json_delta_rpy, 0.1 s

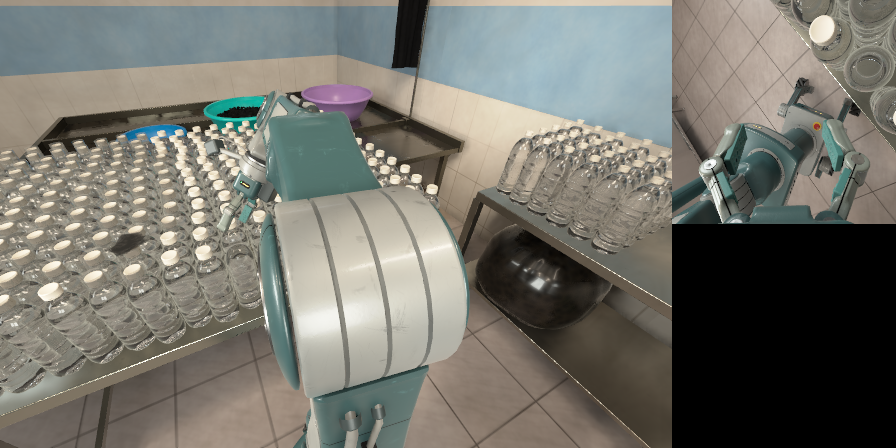R 354 -156 579, 27 50 -82, 32 -85 -41, 58. Base. Head -58 38. Camera -13 81 886, 42 -67 -61, -84 -54 0

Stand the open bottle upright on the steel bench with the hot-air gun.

{"arm": {"position": {"x": 3.7, "y": -2.9, "z": -0.8}, "rotation": {"roll": -2.9, "pitch": 1.0, "yaw": -2.8}, "grip": 0.77}}
